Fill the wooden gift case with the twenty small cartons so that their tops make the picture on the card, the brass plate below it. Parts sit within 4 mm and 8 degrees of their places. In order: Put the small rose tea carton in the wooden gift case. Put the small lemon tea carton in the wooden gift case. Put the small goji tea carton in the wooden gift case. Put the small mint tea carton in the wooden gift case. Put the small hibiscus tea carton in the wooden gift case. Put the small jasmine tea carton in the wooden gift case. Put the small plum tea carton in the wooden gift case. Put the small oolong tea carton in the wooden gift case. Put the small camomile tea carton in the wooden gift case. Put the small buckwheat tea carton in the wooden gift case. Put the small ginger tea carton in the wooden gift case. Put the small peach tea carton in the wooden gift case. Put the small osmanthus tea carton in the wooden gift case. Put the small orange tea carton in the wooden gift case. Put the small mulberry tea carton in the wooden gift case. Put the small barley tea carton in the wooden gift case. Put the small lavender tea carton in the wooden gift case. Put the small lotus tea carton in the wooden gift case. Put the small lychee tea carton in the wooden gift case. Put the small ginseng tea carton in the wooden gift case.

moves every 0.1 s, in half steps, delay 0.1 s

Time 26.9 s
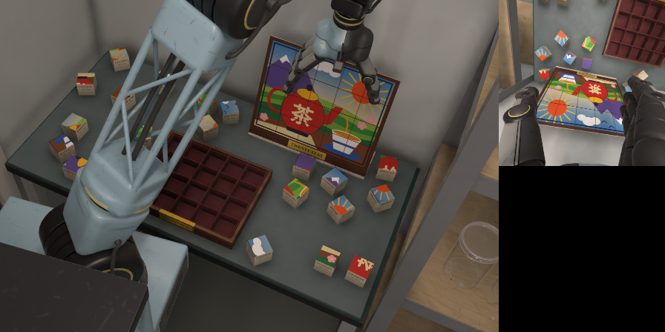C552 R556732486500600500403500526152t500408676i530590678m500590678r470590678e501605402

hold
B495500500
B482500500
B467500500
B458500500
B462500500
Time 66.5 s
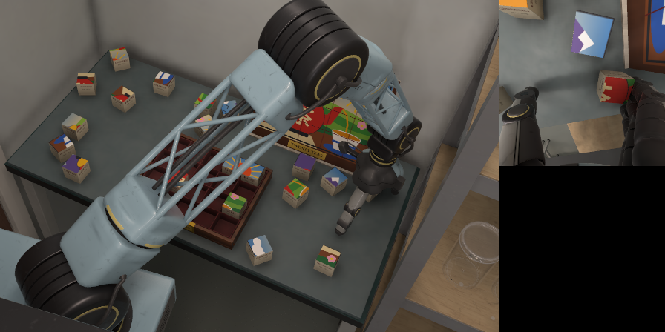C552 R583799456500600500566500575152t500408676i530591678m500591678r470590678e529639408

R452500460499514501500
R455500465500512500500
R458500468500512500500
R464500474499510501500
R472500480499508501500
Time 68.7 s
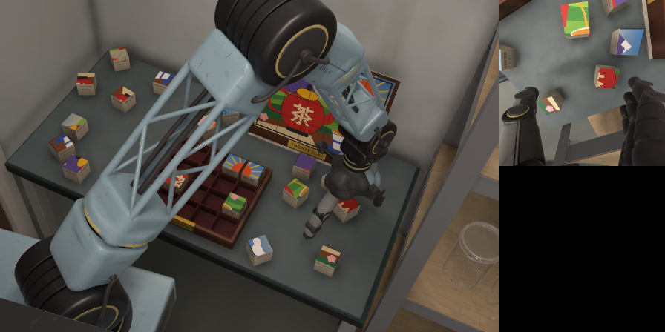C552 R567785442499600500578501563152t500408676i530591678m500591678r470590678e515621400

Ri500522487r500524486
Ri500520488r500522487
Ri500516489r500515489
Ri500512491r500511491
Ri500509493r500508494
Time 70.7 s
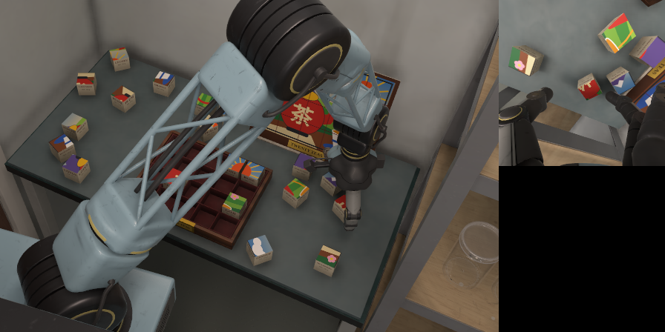C552 R570783450508600503490498600094t500435676i530625657m500553678r470625657e519622394

R505504514504446496500t500509500m500488500
R506504511503452497500t500510500m500495500
R507506510503458497500t500510500m500495500
R507508510503464497500t500509500m500497500
R504510507503472497500t500510500
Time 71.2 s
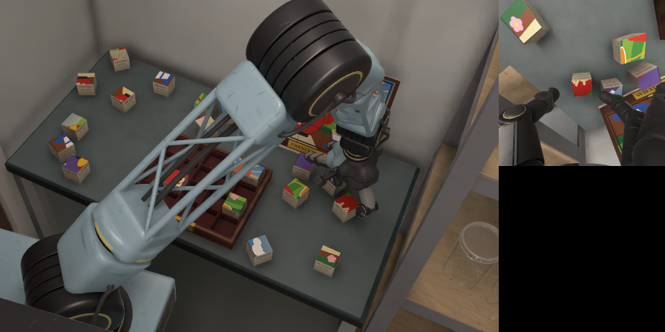C552 R572785453509599510448496586070t500448676i530625657m500542678r470625657e524624388

R503514503t500501500
R499518501500496500500t500505499i500498502m500489498r500497503
R499514501t500501500i500499500m500499500r500499500
R500508500t500505500
Rt500504500i500502498m500505501r500502498
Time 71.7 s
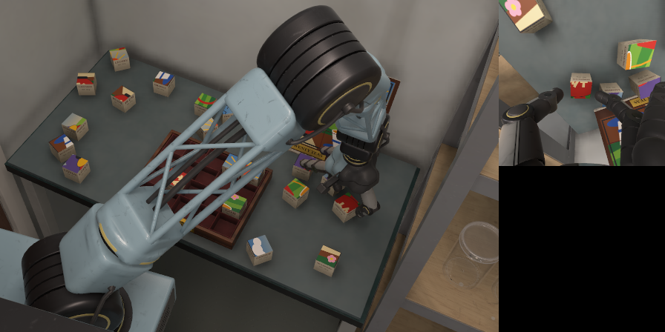C552 R572788454509599511440496580058t500454676i530622659m500536677r470622659e528627387

Rt500504500i500503497r500503497
Ri500503497r500503497
Ri500505496r500505496
R500502500i500504496m500498500r500504496
R500512500t500505500m500495500
R500524500501500501500
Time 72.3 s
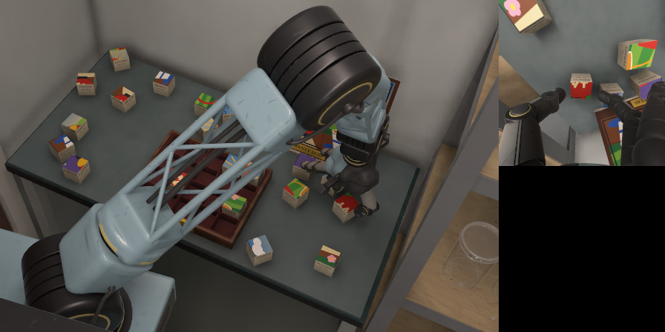C552 R572789454509599511440496580057t500458676i530621660m500538678r470621660e528627387

R500528500t500505500i500504496m500495500r500504496
R500522500t500505500m500495500
R499514501t500505500m500495500
R499508501t500505500m500495500
Rt500501500m500495500
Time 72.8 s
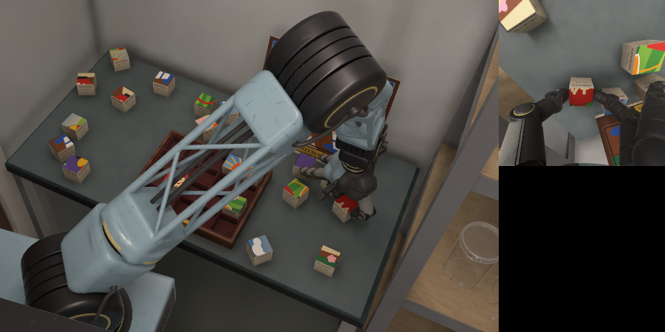C552 R572794454508599512440495580042t500465676i530620661m500531678r470620661e531631389

R501496499t500502499i500505496m500497499r500505496
R500474500i500502498m500496499r500502498
R494450500500502500500t500504500i500500499m500496499r500500499
R473440501500510500500i500499501r500499501
R446446505500518500500t500503500
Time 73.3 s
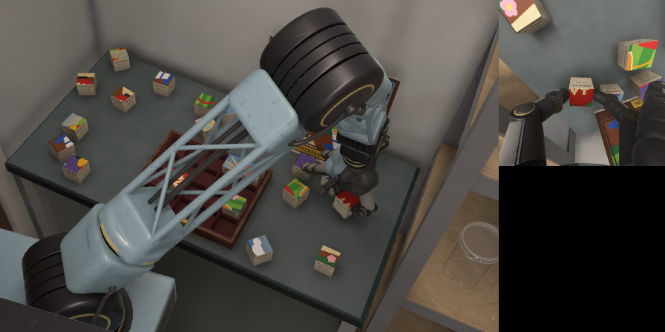C552 R571788454508599512441495581040t500466676i530617663m500530678r470617663e529628387

R419458509500526500500i500502499r500502498
R401464510500530500500e418450530
R392474510499534501500e413454537
R390480510499536501500i500498501r500497502e410460540
R391486511499536501500i500497502r500495504e420468533
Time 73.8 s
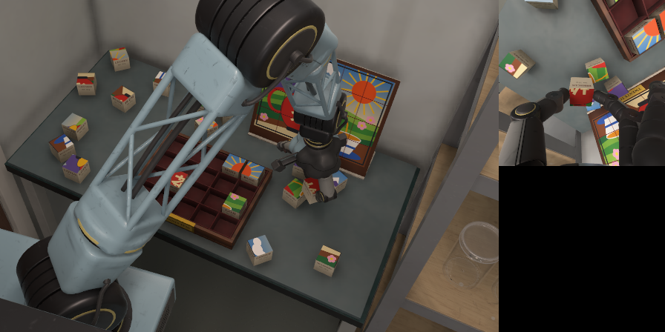C552 R549778456511599509464495593040t500466676i530618663m500530678r470618662e510615392

R391488508497538500500i500496503e436474520
R392492507497538500500e449480513
R394496508500538500500e457484511
R395498510500536500500e463488511
R395498510499536501500e456490518
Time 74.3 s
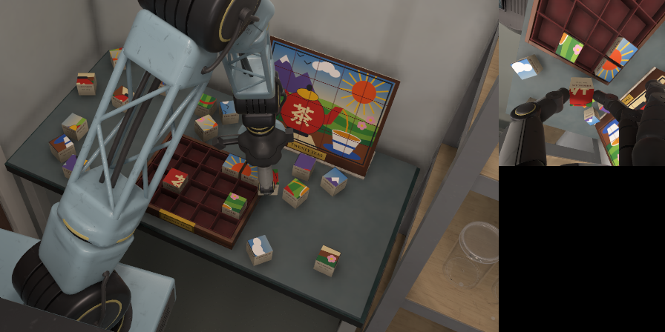C552 R521776458514599505497496600040t500466676i530614666m500530678r470613666e492608398

R397500511500536503500e444490526
R394502511501536501500e440492530
R394506508500536500500
R397508508499534501500
R411510509499528501500
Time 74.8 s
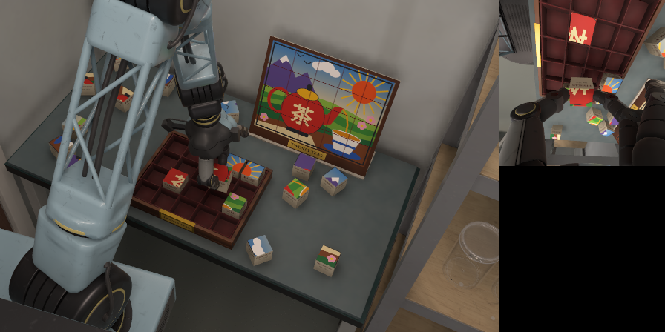C552 R494777460515599500528496596040t500466676i530614666m500530678r470613666e478606405

R429512508499522501500
R460516502
R484518501501504501500
R499514499
R501508499
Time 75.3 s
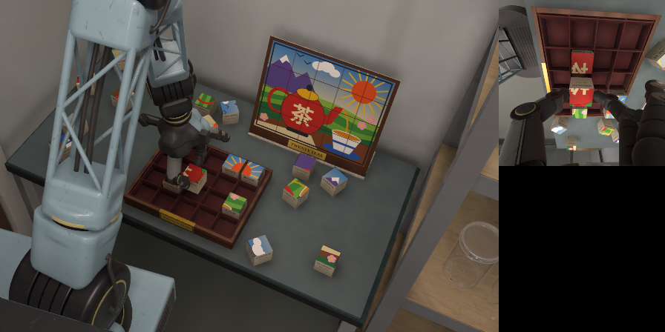C552 R482780461514599497541497591040t500466676i530614666m500530678r470613666e470607412

hold
hold
hold
R503516500
R503534500499500501500
R503544500
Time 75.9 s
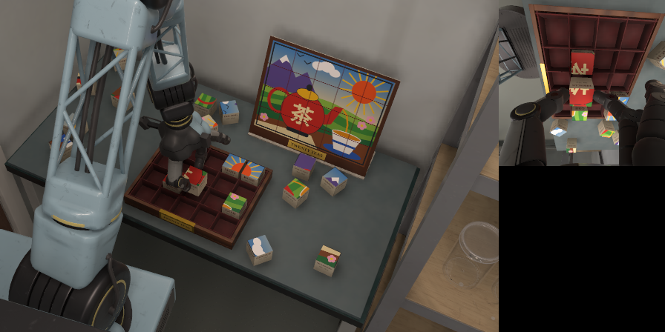C552 R482783461514599498541496591040t500466676i530614666m500530678r470613666e470608414

R503540500
R500530497
R499522499
hold
R500504500
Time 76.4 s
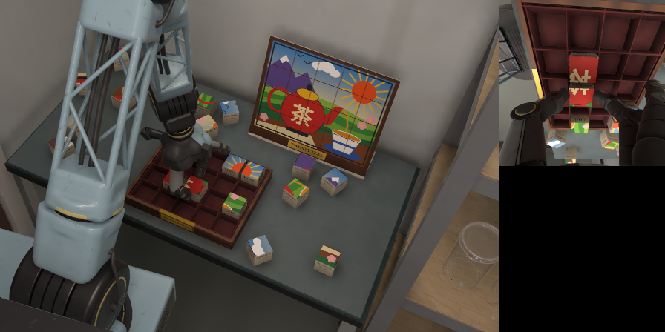C552 R482791461513599497541497591040t500466676i530614666m500530678r470613666e471613423

hold
hold
Rt500502500m500498500
R500502500t500500499m500499500
R500504500t500499500m500501500
Rt500499500
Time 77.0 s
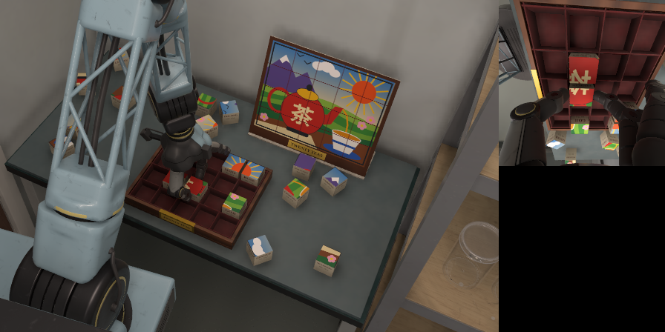C552 R482792461513599497541497591041t500466676i530614666m500530679r470613666e470614423

R500504500t500499500m500501500
R500500500t500498500m500502500
R500484500t500494500i500501499m500505500r500501499
R506464500500504500500t500493500i500506496m500508500r500506496
R534458503501522501500t500495500i500508494r500508493
